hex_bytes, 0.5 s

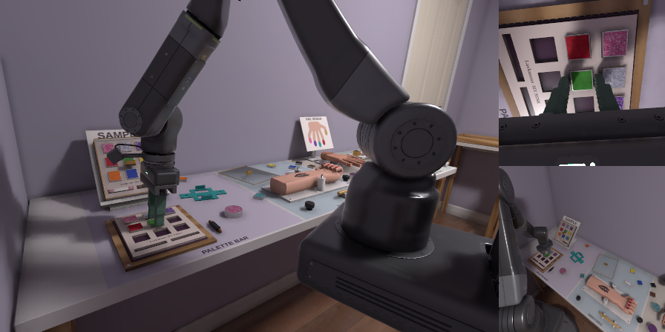R -201 287 558, -7 100 -5, -59 0 81, 34. Base. Camera 318, 1 27 96, 100 -5 0

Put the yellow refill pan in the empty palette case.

4519D85AB7BC83DA68A99800800800
